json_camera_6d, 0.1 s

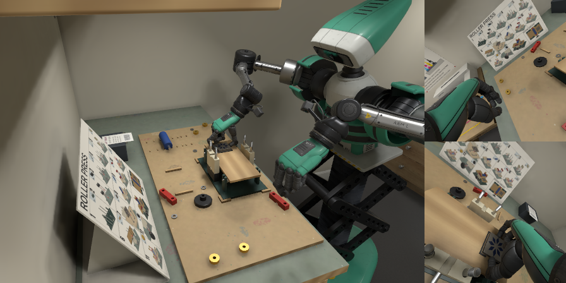R 38 25 1080, -3 88 47, -95 13 -30, 30, tips 15 16 110, 16 77 111, 6 45 62, -10 43 56, -22 42 51. L 182 115 701, -1 88 47, 94 -16 32, 4, tips 15 -38 125, 24 -56 125, 6 -57 125, -10 -40 66, -21 -39 60. Base. Camera 1415, 1 -88 -47
{"right": {"position": [0.038, 0.025, 1.080], "rotation": [0.323, 0.455, -0.830, -0.946, 0.126, -0.298], "gripper": 0.030, "thumb": [0.015, 0.016, 0.110], "index": [0.016, 0.077, 0.111], "middle": [0.006, 0.045, 0.062], "ring": [-0.010, 0.043, 0.056], "little": [-0.022, 0.042, 0.051]}, "left": {"position": [0.182, 0.115, 0.701], "rotation": [-0.354, -0.447, 0.822, 0.935, -0.160, 0.316], "gripper": 0.004, "thumb": [0.015, -0.038, 0.125], "index": [0.024, -0.056, 0.125], "middle": [0.006, -0.057, 0.125], "ring": [-0.010, -0.040, 0.066], "little": [-0.021, -0.039, 0.060]}, "base": [0.000, 0.000, 0.000]}

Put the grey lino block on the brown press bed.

{"right": {"position": [0.038, 0.025, 1.080], "rotation": [0.322, 0.455, -0.830, -0.946, 0.126, -0.298], "gripper": 0.031, "thumb": [0.014, 0.015, 0.112], "index": [0.016, 0.078, 0.114], "middle": [0.006, 0.045, 0.062], "ring": [-0.010, 0.044, 0.055], "little": [-0.022, 0.042, 0.051]}, "left": {"position": [0.182, 0.114, 0.701], "rotation": [-0.354, -0.447, 0.822, 0.935, -0.159, 0.316], "gripper": 0.004, "thumb": [0.015, -0.038, 0.125], "index": [0.024, -0.057, 0.126], "middle": [0.006, -0.057, 0.125], "ring": [-0.010, -0.040, 0.066], "little": [-0.021, -0.039, 0.060]}, "base": [0.000, 0.000, 0.000]}
